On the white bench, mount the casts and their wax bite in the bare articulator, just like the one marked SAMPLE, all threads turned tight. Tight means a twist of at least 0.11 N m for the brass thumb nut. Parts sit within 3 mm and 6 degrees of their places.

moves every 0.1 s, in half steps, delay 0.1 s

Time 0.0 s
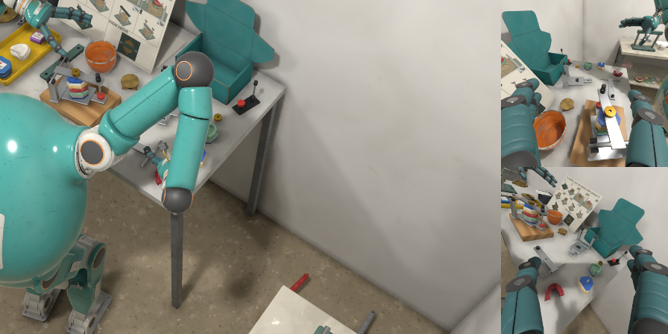C555 R480847508489530595588459523126t500425646i512574647m488574647e493778506 L403848597589534468466502406126t500575645i512426647m488426647e310887595

hold
R499494497 L500492500e493488501
R499474493504500500500e502482492 L499474497503500499500e482464501
R497450488510500498500e497460477 L497456497e476440495
R495430482513500495500e487438461 L499444497503500499500e477426494
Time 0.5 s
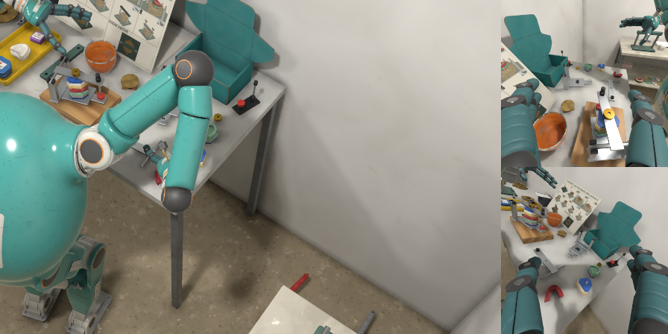C555 R480841506489526596588458522126t500425646i512574647m488574647e493774504 L403842596589534469466503406126t500575645i512426647m488426647e307880595

R493422477516500494500e475424444 L499442497e480424491
R493428477516500494500e477428441 L499452497e484434486
R491432476518500495500e477432434 L500458500500500500500e487440481
R490436473518500495500e479438431 L501466503e487444476
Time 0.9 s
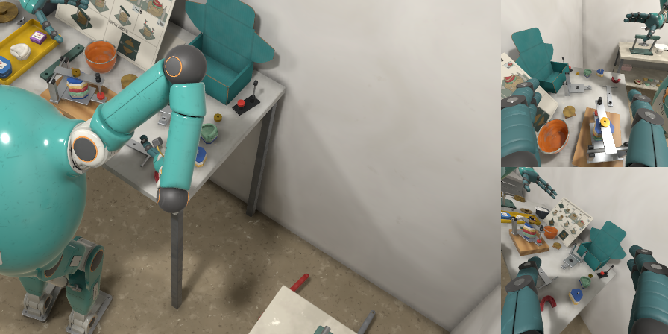C555 R478824501490515598586452516126t500425646i512574647m488574647e487758491 L402830596589534469466504406126t500575645i512426647m488426647e304864593

R491452476513500495500e486448434 L501484503497500501500e487452470
R495478487508500497500e493470457 L502504505495500502500e489474475
L502512505e494492489
hold
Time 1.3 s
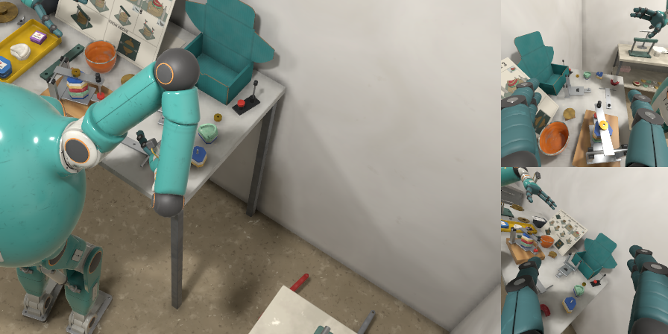C555 R477818498490508599585449513126t500425646i512574647m488574647e485751481 L403830596588534468465501406126t500575645i512426647m488426647e302858588

hold
hold
hold
hold
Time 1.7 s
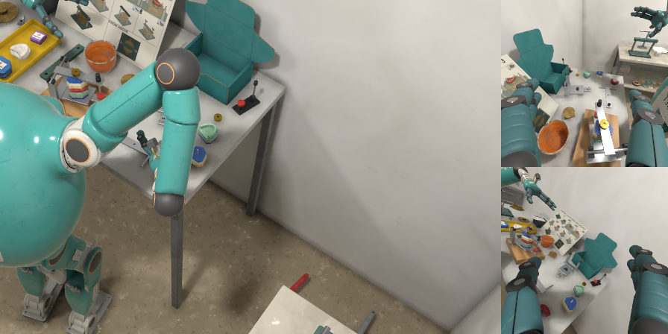C555 R477818498490508599585449513126t500425646i512574647m488574647e485751482 L403830597589534468465502406126t500575645i512426647m488426647e302858588

hold
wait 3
L494470489502490505500t500497500i500504500m500504500
L485442480503478512500t500488500i500512500m500512500
L477434478504466520500t500488500i500512500m500512500
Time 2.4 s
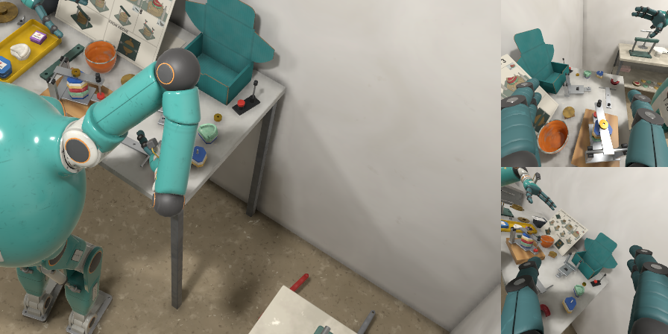C555 R477818498490508599585449513126t500425646i512574647m488574647e485751482 L402826595589537473470502405126t500573646i512428647m488428647e299852590

L474448484504458524500t500489500i500511500m500511500
L476472495502454525500t500493500i500511500m500511500
L477496507499454526500t500494500i500510500m500510500
L479518517496454527500t500495500i500504500m500504500
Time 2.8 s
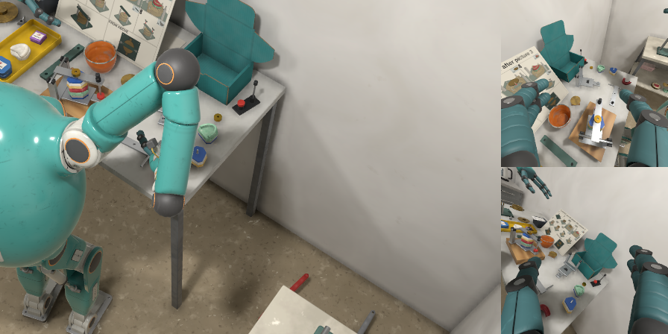C555 R477818498490508599585449513126t500425646i512574647m488574647e485751482 L397818594585553501501501400100t500560646i512443647m488443647e291835592

L479530521495454526500t500494500i500504500m500504500
L481542527493452525500t500502500
L481552531491452524500t500491501i500511500m500511500
L482560534488454525500t500497500i500501500m500501500
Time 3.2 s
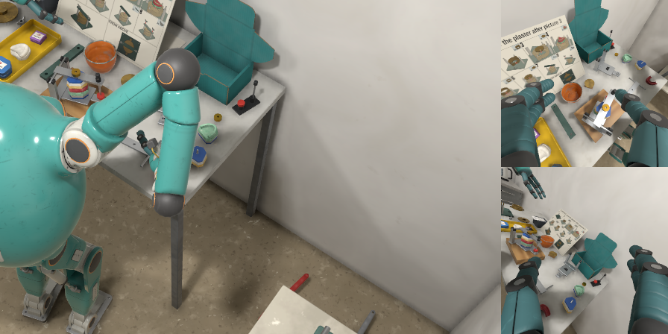C555 R477818498490508599585449513126t500425646i512574647m488574647e485751482 L392826600568569526535501406091t500556646i512448647m488448647e291826594

L484562535487456523500t500494500i500503500m500503500
L488554530489464519500t500500499i500496500m500496500
L492542523491474514500t500501499
L494522513495484506500
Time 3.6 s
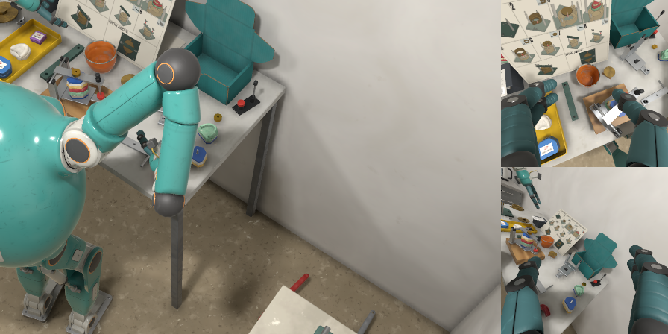C555 R477818498490508599585449513126t500425646i512574647m488574647e485751482 L388838607547581537560501420083t500551646i512451647m488451647e296824596

hold
L500500500
hold
hold
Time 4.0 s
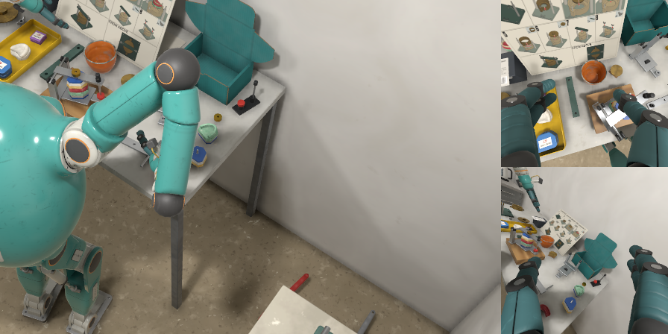C555 R477818498490508599585449513126t500425646i512574647m488574647e485751482 L388840608544582538564501423086t500552645i512449647m488449647e296825596

B500499495
B499497486
B499495475
B499494464
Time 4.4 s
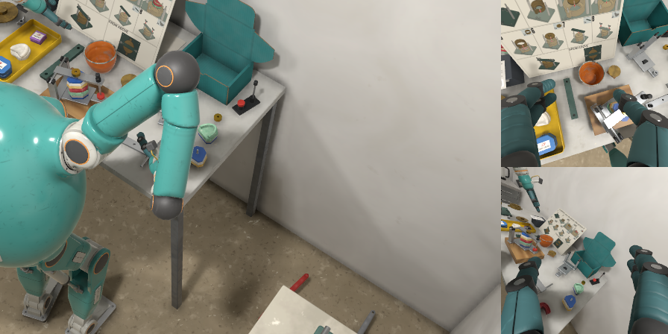C555 R478818494494508599585448509126t500425646i512574647m488574647e486751477 L393840607545582536561501421086t500552645i512449647m488449647e301825598

B498492455
B498490447
B497489439
B497488433
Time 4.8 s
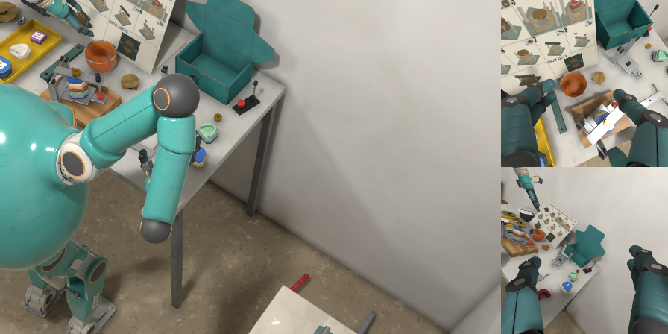C555 R481818476510508599586449496126t500425646i512574647m488574647e486751458 L414840601550582528548501412086t500552645i512449647m488449647e322825607

B496487428
B496486424
B496485420
B497485419
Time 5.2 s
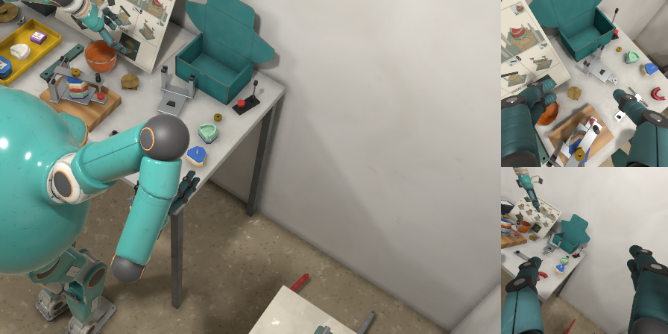C555 R479818449532508594583449477126t500425646i512574647m488574647e480751431 L443840586555582516527501404086t500552645i512449647m488449647e354825612

B496486420
B496486422
B496486424
B497487428
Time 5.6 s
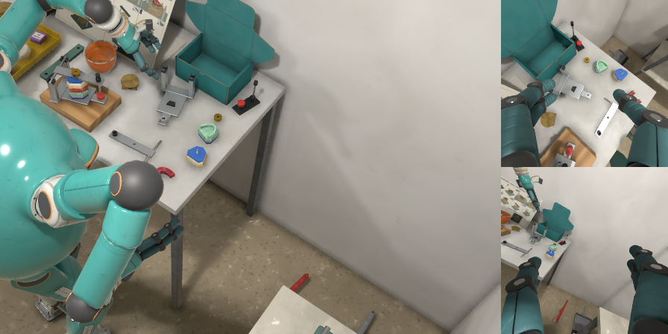C555 R471818422553508584575448458126t500425646i512574647m488574647e468751404 L468840564557582503503501400086t500552645i512449647m488449647e389825611

B497488434
B497489441
B498491449
B498493457
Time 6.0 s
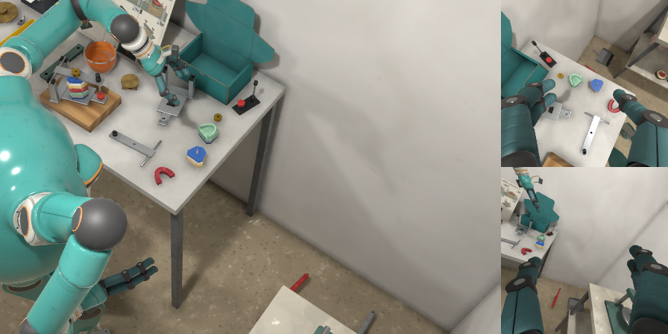C555 R461818403568508573566449445126t500425646i512574647m488574647e455751386 L484840543557582492485501401086t500552645i512449647m488449647e414825604

B499494467
B499496477
L500500500 B500498487
hold
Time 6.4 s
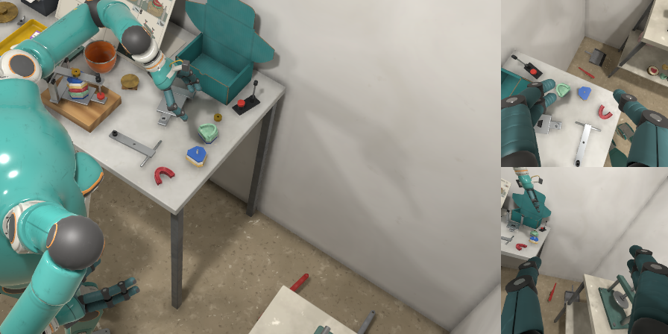C555 R456818396573508568561449440126t500425646i512574647m488574647e448751380 L489840534556582488478501403086t500552645i512449647m488449647e424825600

hold
hold
hold
hold
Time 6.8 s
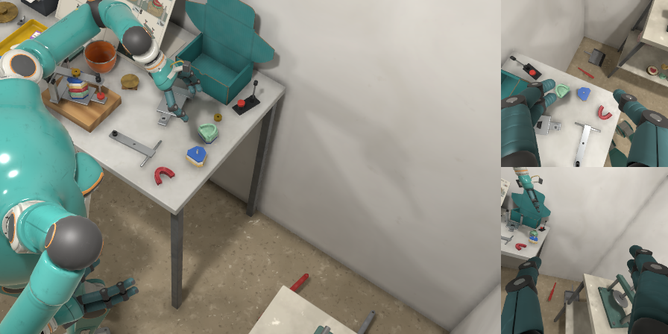C555 R456818396573508568562449440126t500425646i512574647m488574647e448751380 L489840534556582488478501403086t500552645i512449647m488449647e424825600

L517504516501488507500
L533512533502474514500
L542534548502464521500
L539556558500458524500
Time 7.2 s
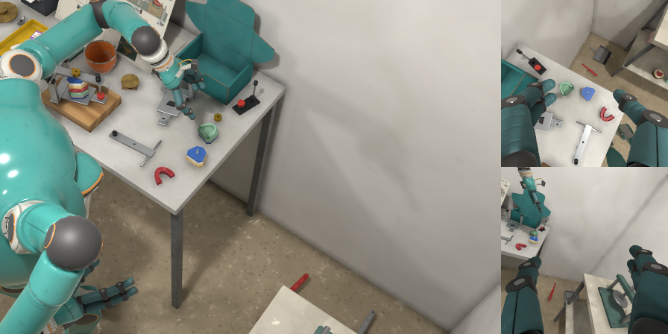C555 R456818396573508568561449440126t500425646i512574647m488574647e448751380 L495844540550587497494501400086t500552645i512449647m488449647e428824597

L534572560499454526500
L528580559496452527500
L524588553495454526500
L520592547493454525500
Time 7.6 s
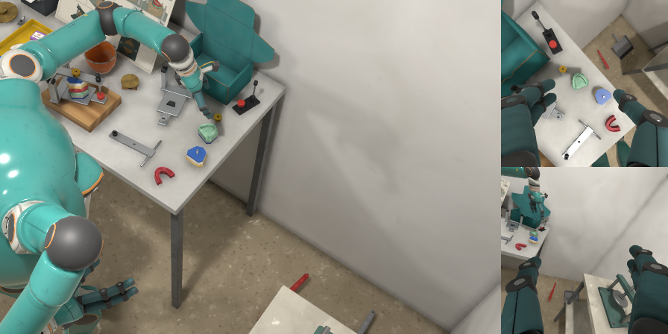C555 R456818396573508568561449440126t500425646i512574647m488574647e448751380 L501861553530595509528500404086t500552645i512449647m488449647e431829594

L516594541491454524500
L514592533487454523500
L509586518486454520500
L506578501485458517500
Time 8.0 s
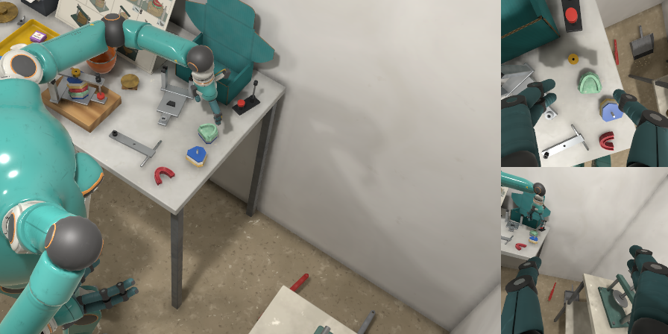C555 R456818396573508568562449440126t500425646i512574647m488574647e448751380 L504881560509599507559500419086t500552645i512449647m488449647e434837590

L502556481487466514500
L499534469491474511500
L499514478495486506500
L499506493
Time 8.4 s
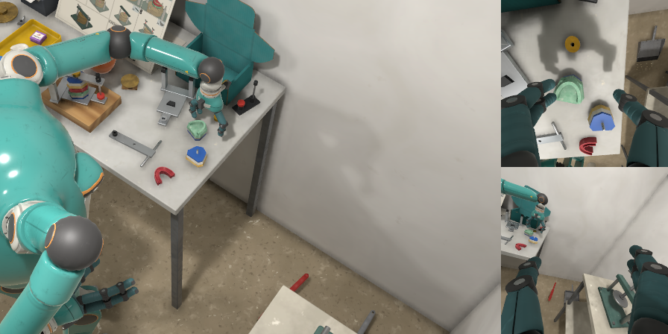C555 R456818396573508568561449440126t500425646i512574647m488574647e448751380 L504889555499600500574501432086t500552645i512449647m488449647e437841586

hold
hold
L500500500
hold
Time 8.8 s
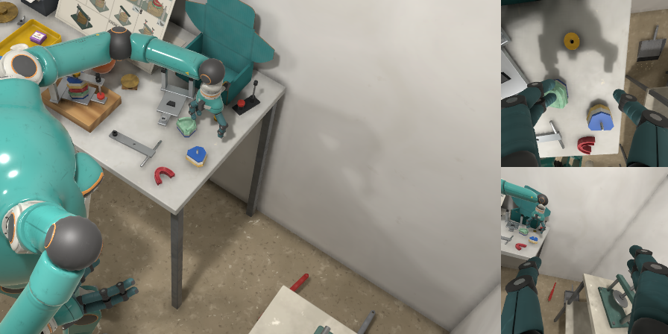C555 R456818396573508568562449440126t500425646i512574647m488574647e448751380 L503889555499600500574501432086t500552645i512449647m488449647e437842586

hold
L473490516498498499500
L446484530498496499500e451486550
L433496526497496501500e443488551
L438512511497496503500
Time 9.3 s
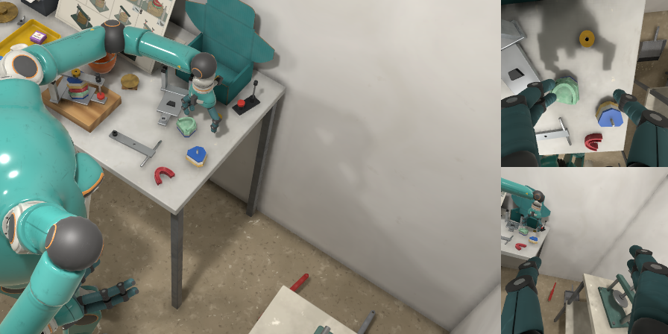C555 R456818396573508568561448440126t500425646i512574647m488574647e448751380 L494888559500600499575500434086t500552645i512449647m488449647e429840593

L462514502
hold
L500500500
hold
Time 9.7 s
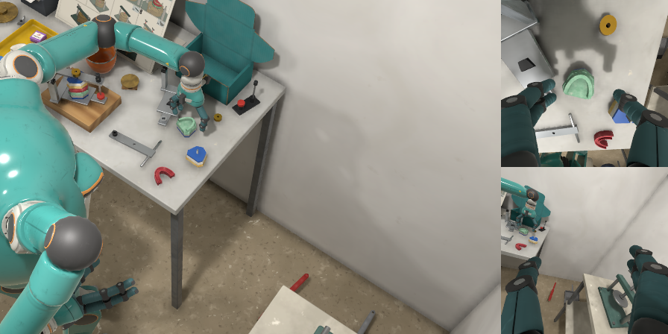C555 R456818396573508568562449440126t500425646i512574647m488574647e448751380 L489890560499600498576500435086t500552645i512449647m488449647e425841596

L500502500
hold
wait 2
L493516501t500494500i500504500m500504500
L486534502500502500500
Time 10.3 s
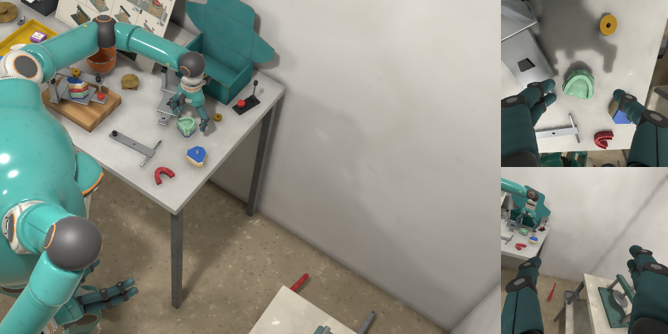C555 R456818396573508568561449440126t500425646i512574647m488574647e448751380 L489890559499600498576500435086t500552645i512449647m488449647e425841596

L488540503
L495534502t500499500i500501500m500501500
L497532501t500490500i500508500m500508500
L498528499t500502500i500501500m500501500
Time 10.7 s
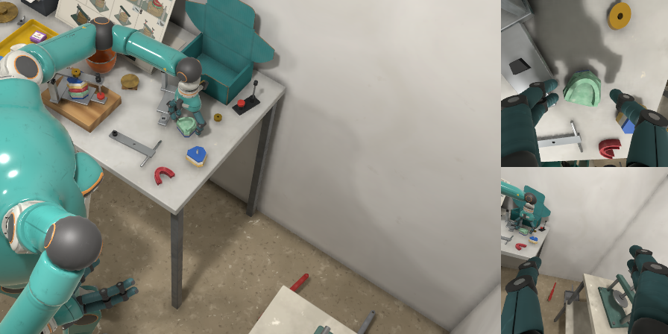C555 R456818396573508568562449440126t500425646i512574647m488574647e448751380 L487898560499600498575500434077t500547645i512453647m488453647e423845596

L498518499t500491499i500509499m500509499
Lt500504500i500497500m500498500
Li500495500
Li500492500m500496500
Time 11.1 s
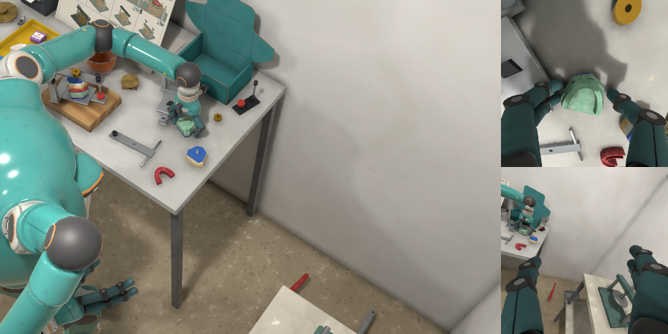C555 R456818396573508568562449440126t500425646i512574647m488574647e448751380 L487901560498600498575500434066t500543645i512460646m488458647e422846596

L499500502i500492500
Lt500496500i500503500m500504500
Lt500495500i500504500m500505500
Li500505500
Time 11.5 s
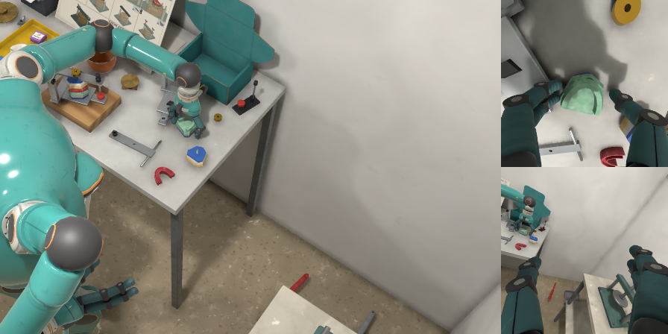C555 R456818396573508568562449440126t500425646i512574647m488574647e448751380 L487901560498600498575500434069t500544646i512460646m488456647e422846596

Lt500495500i500505500m500505500
Lt500495500i500505500m500505500
Lt500495500i500505500m500505500
Lt500495500i500505500m500505500
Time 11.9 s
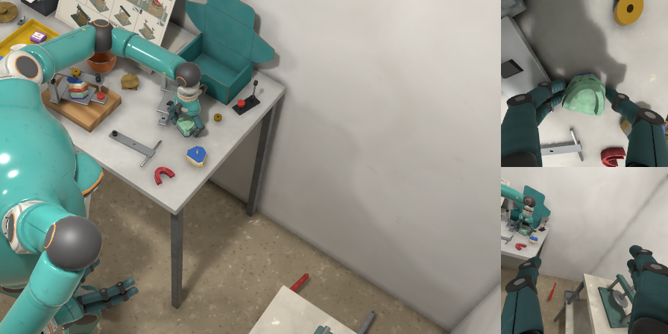C555 R456818396573508568562449440126t500425646i512574647m488574647e448751380 L487901560499600498575500434057t500539646i512466647m488462647e422846596

Lt500495500i500505500m500505500
Lt500495500i500505500m500505500
Lt500499500i500505500m500501500
Lt500497499i500502499m500502499
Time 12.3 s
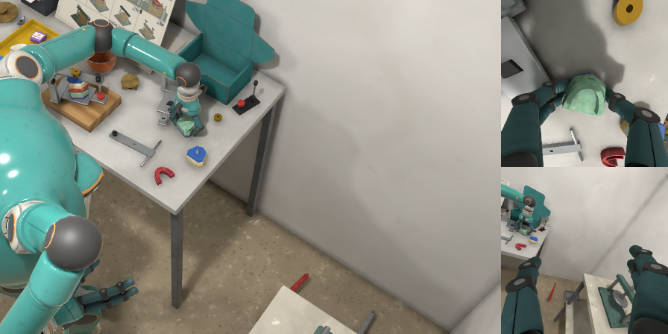C555 R456818396573508568561449440126t500425646i512574647m488574647e448751380 L487901560499600498575500434050t500535646i512471647m488466647e422846596

Lt500490498i500506499m500507499
Lt500484496i500510497m500511497
Lt500483496i500511497m500512498
L500498500i500513497m500514497
L500486500
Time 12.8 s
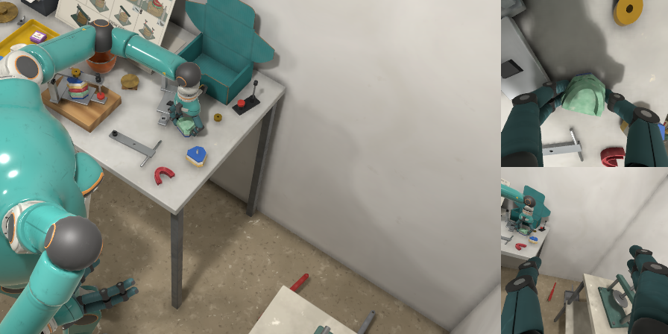C555 R456818396573508568561449440126t500425646i512574647m488574647e448751380 L487901560499600498575500434046t500532645i512471646m488466646e422846596

L500474500
L500470500
L500474500
L500482500
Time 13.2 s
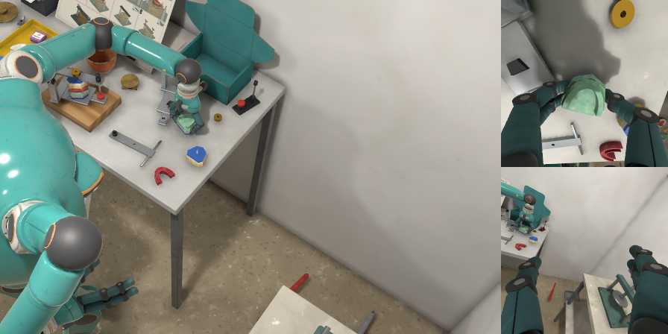C555 R456818396573508568561449440126t500425646i512574647m488574647e448751380 L487896560499600498575500434046t500532645i512471646m488467646e423843597

hold
hold
hold
L483490494500516500500
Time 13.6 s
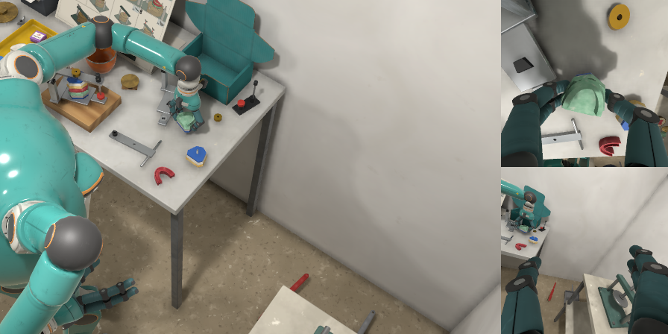C555 R456818396573508568562449440126t500425646i512574647m488574647e448751380 L487895560499600498575500434046t500532645i512471646m488467646e423843597

L465480490500534500500
L459476494500548500500
L460476501500556500500
L464476506500558500500
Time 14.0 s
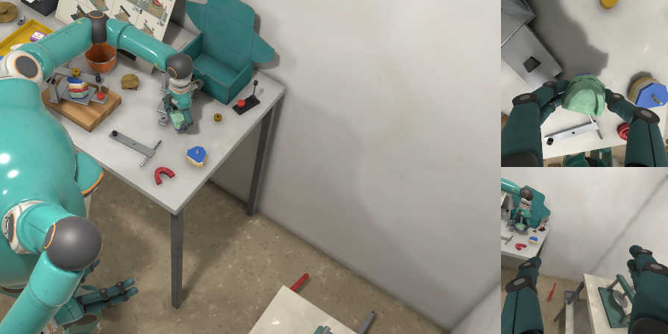C555 R456818396573508568561449440126t500425646i512574647m488574647e448751380 L479890559499600499550500413046t500532645i512472646m488467646e418840601

L470480508500558500500
L476482513499558502500
L479484517499558502500
L482486520500558500500
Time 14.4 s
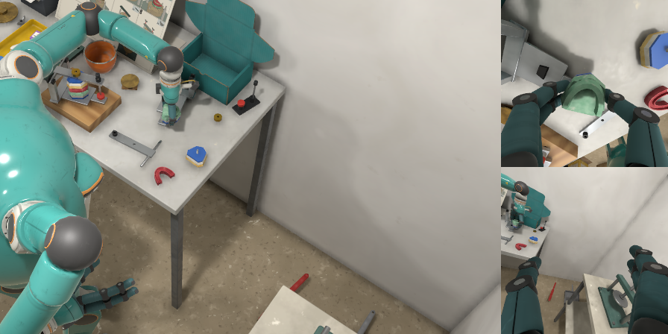C555 R456818396573508568562449440126t500425646i512574647m488574647e448751380 L473886562498600499509499400046t500532645i512472646m488467646e413835604

L485490522502560501500
L487492523502560501500
L490494522500558500500
L492496523500558500500
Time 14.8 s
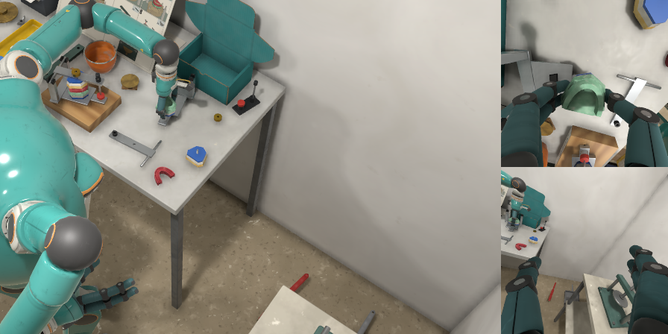C555 R456818396573508568562449440126t500425646i512574647m488574647e448751380 L470884567498600500465500406046t500532645i512472646m488467646e409832606

L495498526500560500500
L496500527500560500500
L498502528500558500500
L501504527500558500500
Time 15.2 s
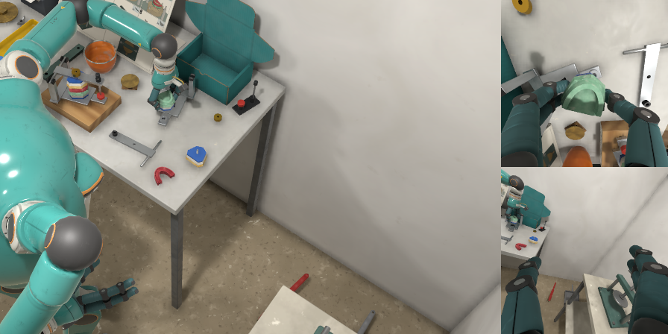C555 R456818396573508568562449440126t500425646i512574647m488574647e448751380 L469884572499600501428500430046t500532645i512472646m488467646e405830608

L503508528500560500500
L504512528500560500500
L507518528500558500500
L512524527500558500500
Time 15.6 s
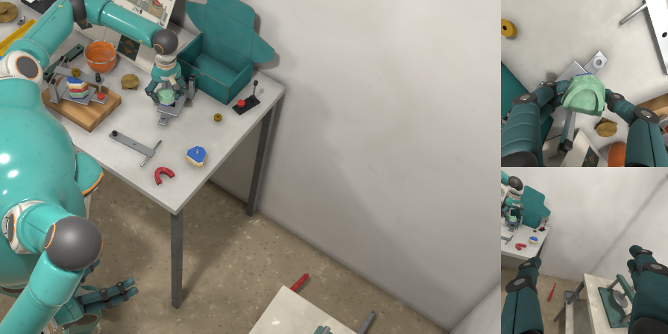C555 R456818396573508568561449440126t500425646i512574647m488574647e448751380 L470887578499600500405499467046t500532645i512472646m488467646e403830609

L512528526500556500500
L513530519500548500500
L513528515501536498500
L509516509503520499500
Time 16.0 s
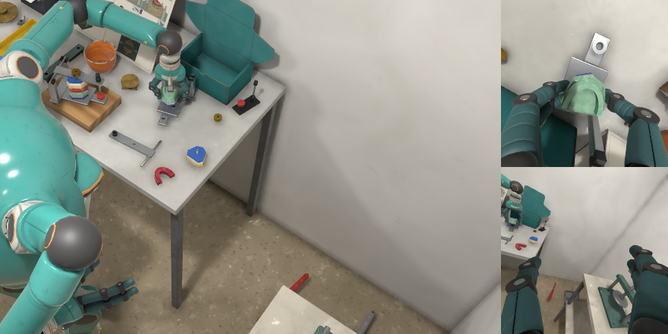C555 R456818396573508568562449440126t500425646i512574647m488574647e448751380 L473894583500600500400500502046t500532645i512472646m488467646e404832608

L504506502
L501500498500502500500
hold
L500500500
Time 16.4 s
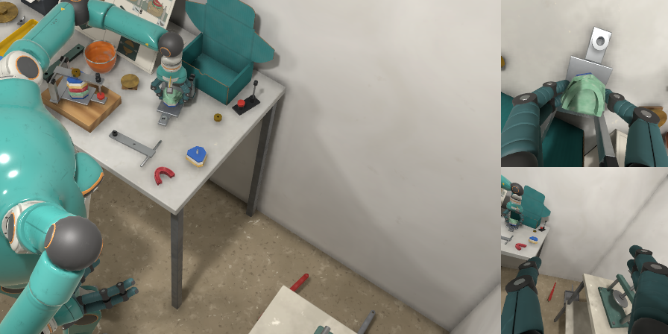C555 R456818396573508568562449440126t500425646i512574647m488574647e448751380 L474895583500600501400500506046t500532645i512472646m488467646e404833608

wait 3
L498504499
L498508499498500499500
L499512497
L498514499
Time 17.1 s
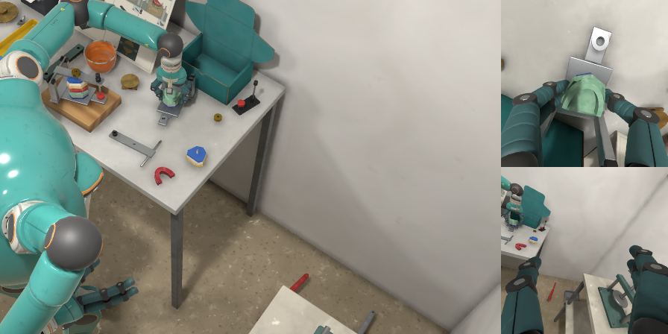C555 R456818396573508568562449440126t500425646i512574647m488574647e448751380 L474896583500600500400500505046t500532645i512472646m488467646e404833608

L500516500
L500514500
L500508500
hold
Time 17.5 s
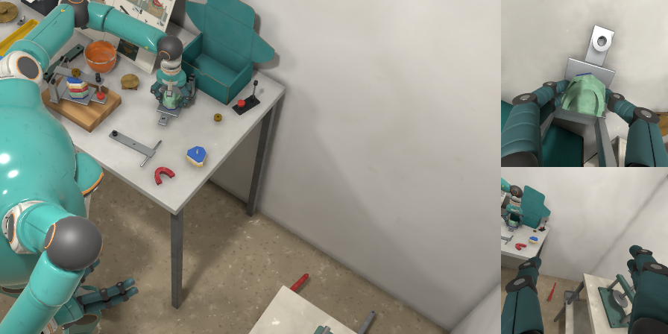C555 R456818396573508568561449440126t500425646i512574647m488574647e448751380 L474898583501600500400501505046t500532645i512472646m488467646e404834608

L500506500499500502500
hold
hold
L498504499t500488498i500509498m500510499
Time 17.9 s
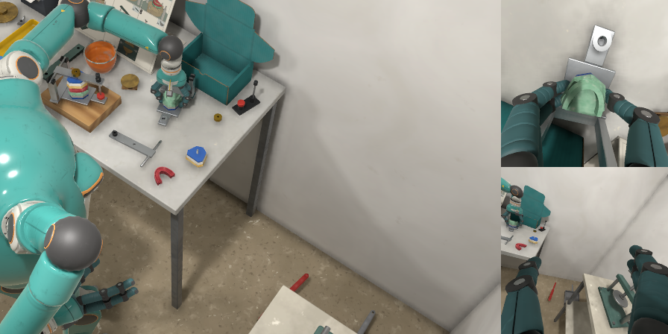C555 R456818396573508568562449440126t500425646i512574647m488574647e448751380 L474898583500600500400500506047t500533645i512471646m488466646e404834608

Lt500496500i500503500m500503500
L500502500t500501500i500499500m500499500
L500498500t500502500i500498500m500498500
L500484500t500503500i500497500m500497500
L500466500t500504500i500496500m500496500
L500458500t500511500i500486500m500489500
L498462499t500511500i500485500
